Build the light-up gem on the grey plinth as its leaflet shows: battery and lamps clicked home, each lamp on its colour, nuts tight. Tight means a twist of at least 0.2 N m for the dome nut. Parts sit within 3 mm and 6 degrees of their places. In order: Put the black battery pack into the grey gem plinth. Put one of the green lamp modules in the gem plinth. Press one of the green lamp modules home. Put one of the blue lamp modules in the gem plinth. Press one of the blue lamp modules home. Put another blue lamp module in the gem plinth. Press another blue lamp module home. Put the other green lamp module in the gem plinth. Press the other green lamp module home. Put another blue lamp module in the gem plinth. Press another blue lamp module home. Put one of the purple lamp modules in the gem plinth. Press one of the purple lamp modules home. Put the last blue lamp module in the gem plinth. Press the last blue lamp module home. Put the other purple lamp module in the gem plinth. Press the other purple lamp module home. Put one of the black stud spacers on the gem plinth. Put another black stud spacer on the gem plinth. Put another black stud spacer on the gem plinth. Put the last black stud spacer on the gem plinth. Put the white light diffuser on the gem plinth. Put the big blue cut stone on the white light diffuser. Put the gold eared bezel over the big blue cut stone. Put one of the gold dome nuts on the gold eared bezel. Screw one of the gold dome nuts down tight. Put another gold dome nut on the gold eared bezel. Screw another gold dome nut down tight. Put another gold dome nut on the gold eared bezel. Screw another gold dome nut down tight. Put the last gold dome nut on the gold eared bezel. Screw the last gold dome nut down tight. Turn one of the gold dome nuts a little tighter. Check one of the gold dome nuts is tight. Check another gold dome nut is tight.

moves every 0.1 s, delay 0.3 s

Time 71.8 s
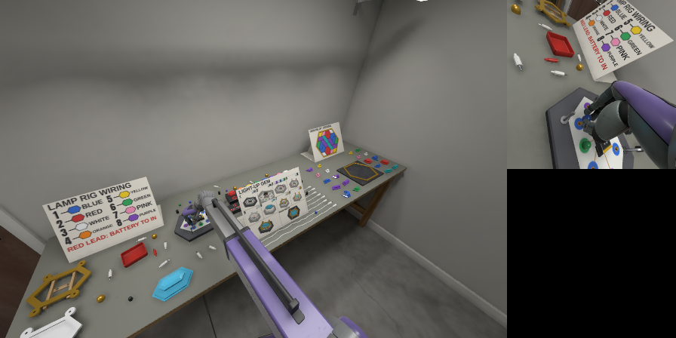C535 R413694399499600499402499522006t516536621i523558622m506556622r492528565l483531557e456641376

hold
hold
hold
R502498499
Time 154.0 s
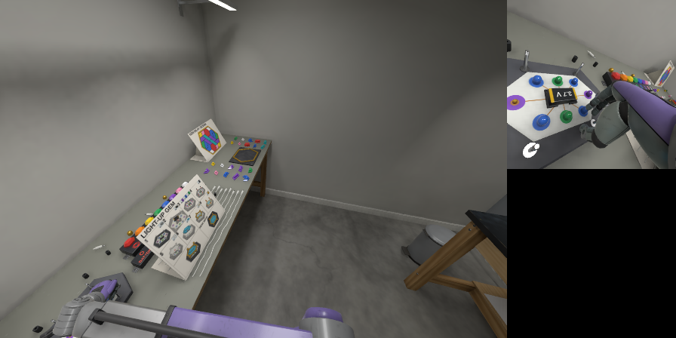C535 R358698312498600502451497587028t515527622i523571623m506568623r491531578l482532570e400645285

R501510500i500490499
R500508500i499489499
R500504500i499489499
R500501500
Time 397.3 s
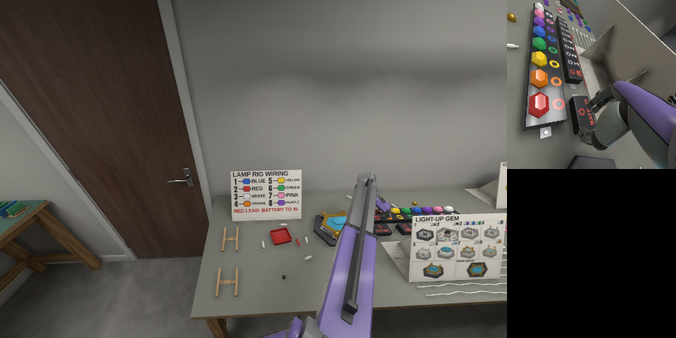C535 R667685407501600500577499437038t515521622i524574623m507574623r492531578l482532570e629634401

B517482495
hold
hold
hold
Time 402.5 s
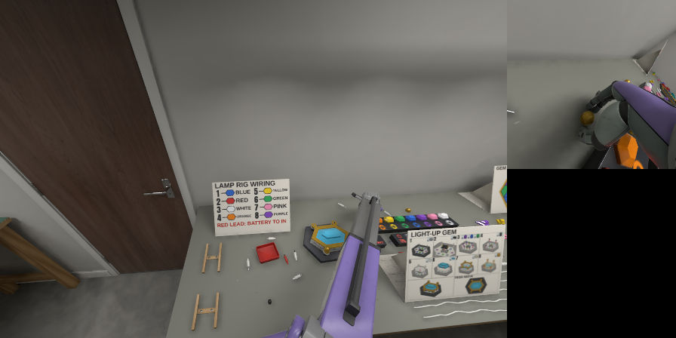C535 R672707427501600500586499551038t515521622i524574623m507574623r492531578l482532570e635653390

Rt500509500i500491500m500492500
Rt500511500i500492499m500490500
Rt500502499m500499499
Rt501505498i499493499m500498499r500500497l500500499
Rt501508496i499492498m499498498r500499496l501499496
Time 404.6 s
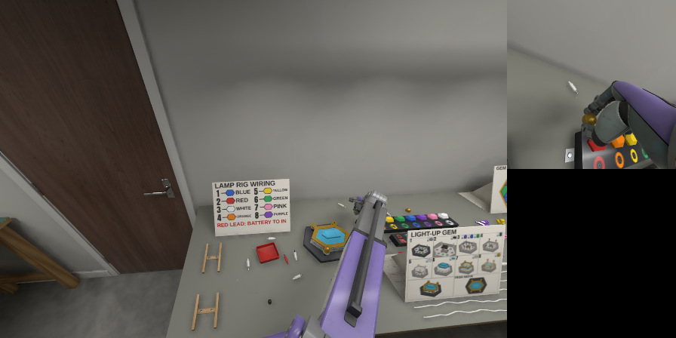C535 R643688416501600500538500593016t515531621i524559622m506565622r492528565l483531557e620636369

R468492485499478501500
R468493485500478501500
R468494486500479501500
R468494486500479500500
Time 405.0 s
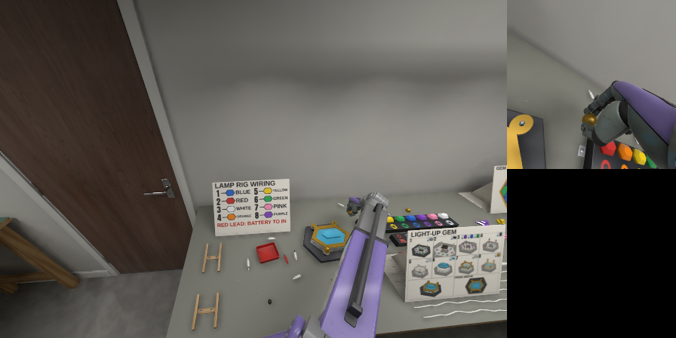C535 R631684410501600500510500599016t515531621i524559622m506565622r492528564l483531556e616633363

R469497486500479500500
R470500486500480501500
R477506489499484501500
R485509493499490501500
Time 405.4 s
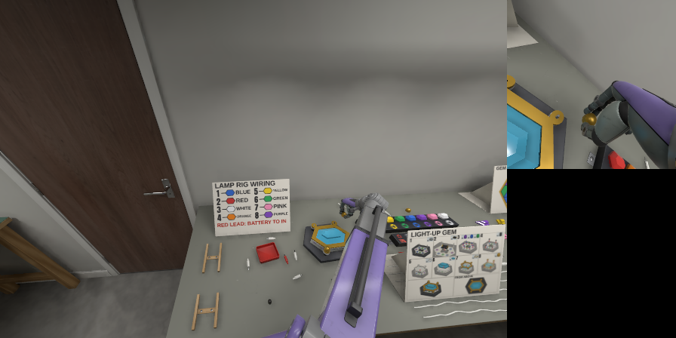C535 R619682405501600500482500598016t515531621i524559622m506565622r492528564l483531556e611630359

R493508497t500510497m501495498
R497503499500498501500
hold
hold
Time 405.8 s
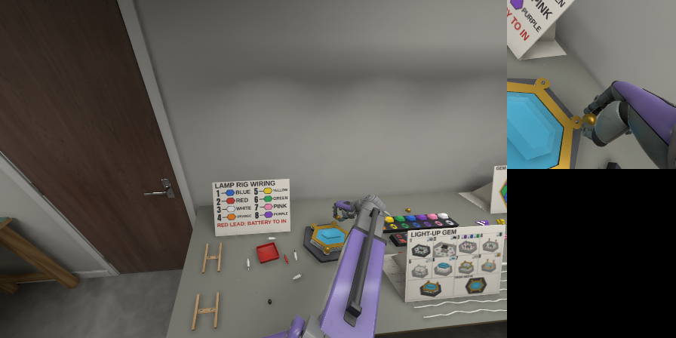C535 R610684401501600500462500592016t515531621i524559622m506565622r492528564l483531556e608632357

hold
hold
hold
R499505498
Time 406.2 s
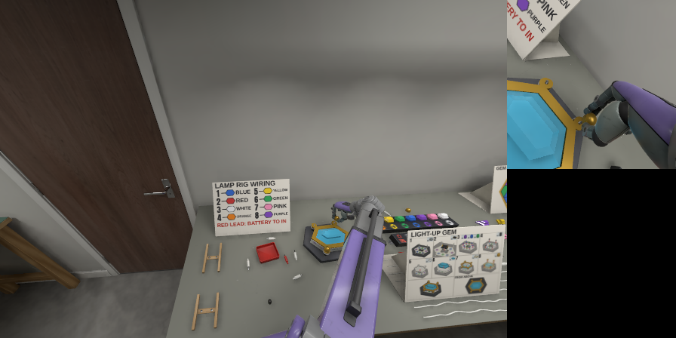C535 R609685401500600500460500592016t514531621i524559622m507565622r492528564l483531556e608633357

R498509497
R497511497t502510497i499496499m499494498
R498509499
R499507500
R500506500
hold
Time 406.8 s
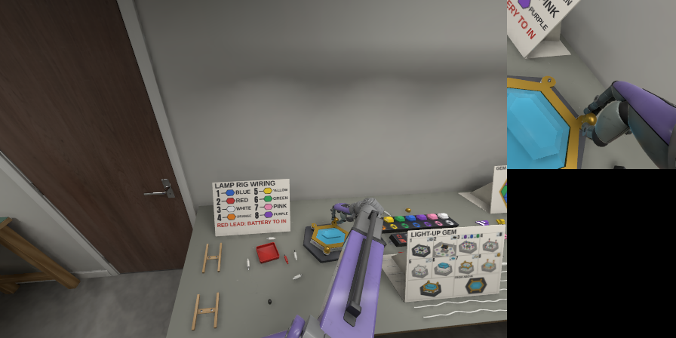C535 R608687400500600500460500592016t514531621i524559622m507565622r492528564l483531556e608635356

R500502499
hold
hold
hold
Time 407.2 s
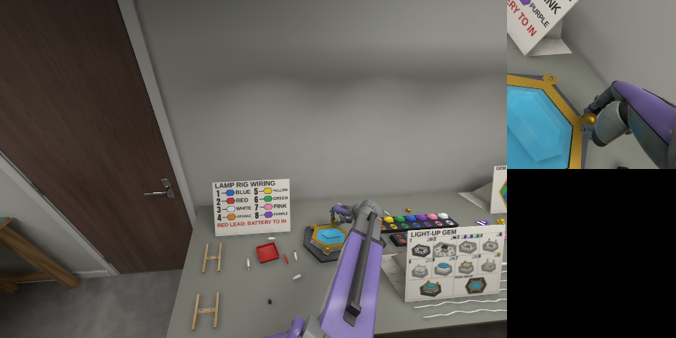C535 R608690400500600500460500592016t515531621i524559622m506564622r492528564l483531556e608637356

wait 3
R500501500499503500500t502513496i499495499m500493497r499501498
R500501500499509500500
R500501499500526500500
R500501499500544499500
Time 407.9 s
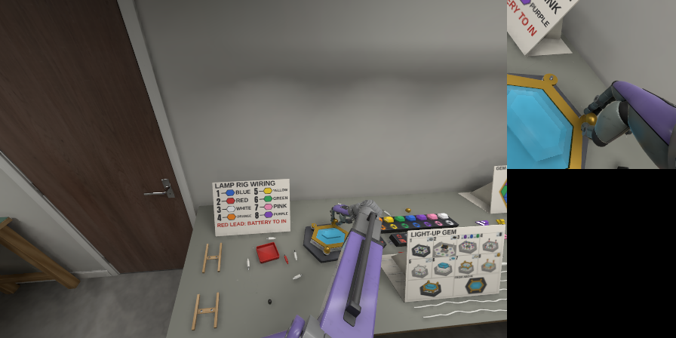C535 R608690400500600500460500592016t515531621i524559622m506564622r492528564l483531556e608637356

R499501499500554499500
R499500500500557499500
R499500500501558499500
R499500500501559499500
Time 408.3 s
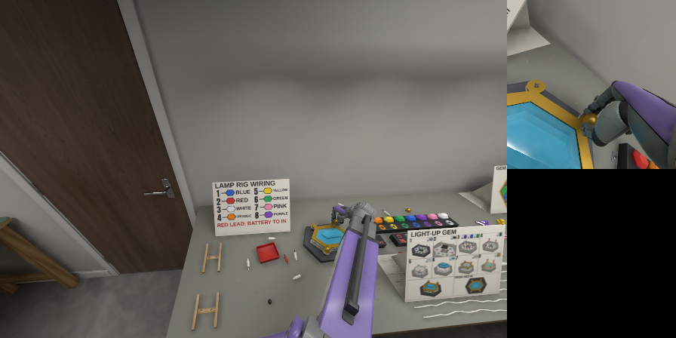C535 R608690400500600499490501599015t515531621i523558622m506564621r492529564l483531556e600637353

R499500501500559499500
R500500501500558499500
R501500501500558498500t501514495
R501500500500559498500
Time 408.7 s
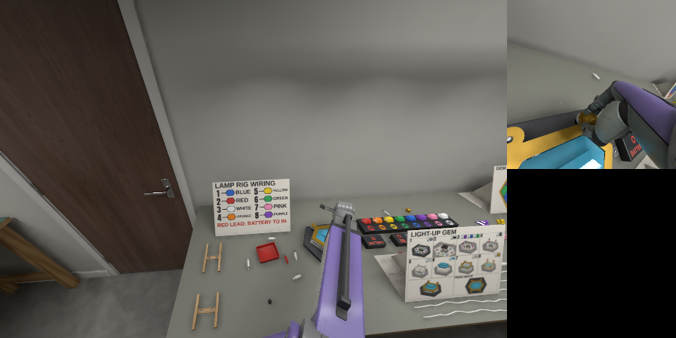C535 R608690400499600499568501573015t515531622i523558622m506564621r492529564l483531556e583637354

R500500500499559499500
R500500501499558499500
R500500501499559500500
R501500500499559500500
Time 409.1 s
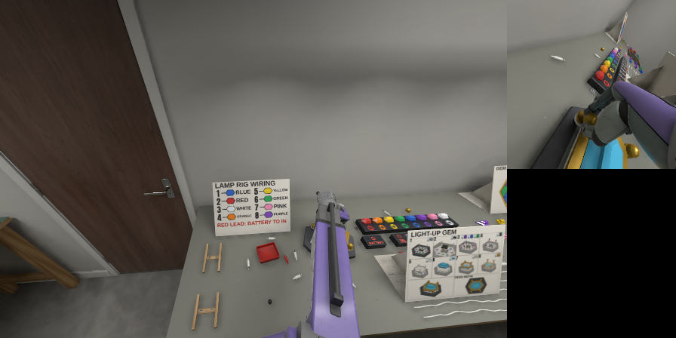C535 R608690400499600501600501505015t515531621i523558622m506564622r492529564l483531556e573637368

R501500500499559500500
R501500500498555500500
R500500500498537500500
hold
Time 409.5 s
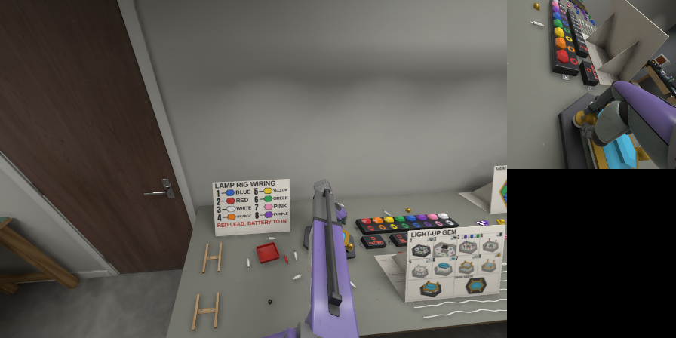C535 R608690400500600501575501434015t515531621i523558622m506564622r492529564l483531556e576637389

hold
hold
R502503501500497501500t501510497i500497499m500494498r500500499l500500501
R504504502500492501500t500503499i500499500m500498499l500500501
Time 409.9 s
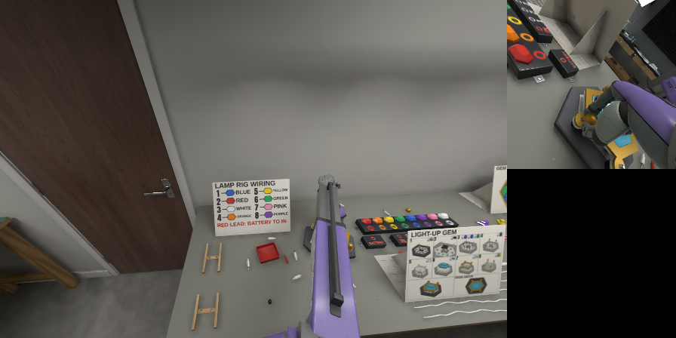C535 R608690400501600500542499409015t514531621i523558622m506564622r492529564l483531556e584638400

R504504502500475500500t500499500i500501500m500501500r499500500l501500500
R502502501500457500500r499500500l501500500
R500500499500445500500t500499500i500503501r500500499
R499499498501442500500t500499500m500501500r500500499
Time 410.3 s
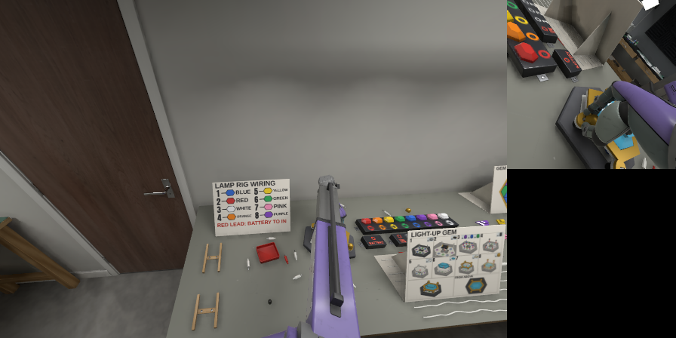C535 R609691401500600499548500412015t514531621i524557622m506566622r492529564l483531556e585638400

R499498499501442499500t500497500i500503501m500503500
R499498499501442499500t500495500i500504501m500504500
R500498499501442499500t500496500
R500499499501442500500t500499500i500506500r500500504l500499505
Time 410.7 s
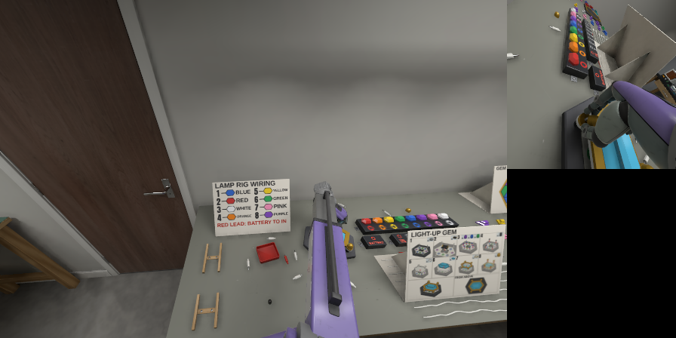C535 R609692401499600499593501464019t514529621i523560622m506567622r492529564l483531556e576639387

R500499499501442500500i500506500r500499506l500500509
R500499499501443500500i500505500m500499501r500502508
R500498498502442500500i500503500l500501505
R501498498502443501500r500501502
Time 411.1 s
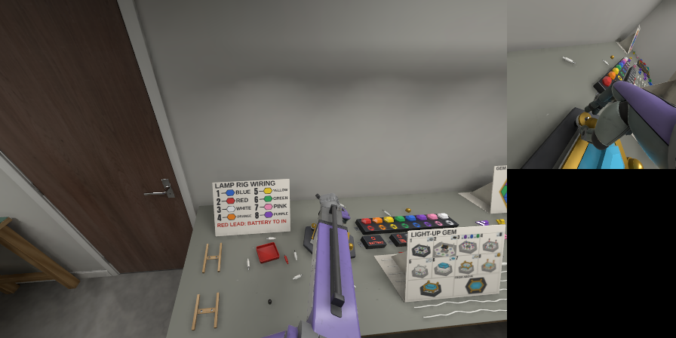C535 R609692401500600498592501539028t514525621i524566623m506570622r492528567l483530558e575638367

R502498499502442501500t500500501m500499500r500500501l500501502
R502499500501442501500
R501499501501442501500
R500499500501441501500
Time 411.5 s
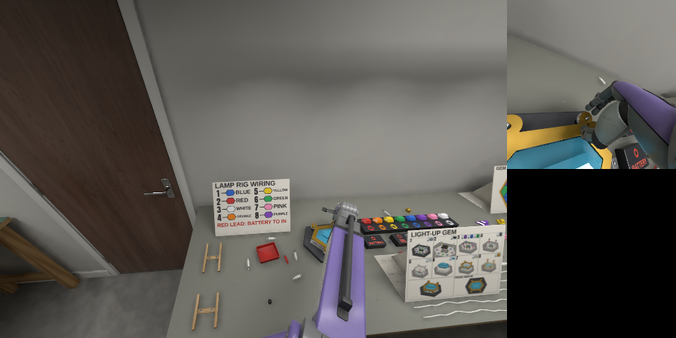C535 R609692400500600498548502588028t514526621i523570624m506569623r492530573l483531564e586638354

R500499500501442501500t500499500
R500499500501442502500
R501499500500442502500
R501499501499445502500
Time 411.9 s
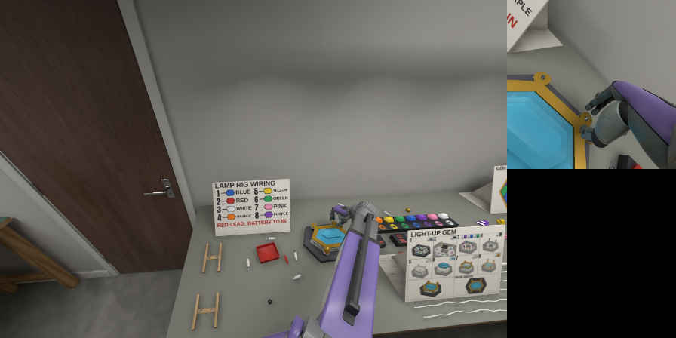C535 R609692401502600499465501594028t515526622i524570623m506569623r492530574l482531566e605638356

R500498501499463501500r499501501l500500502
Rm500501500r499501502l500501502
Rr500501503l500501502
R500499499l500501502
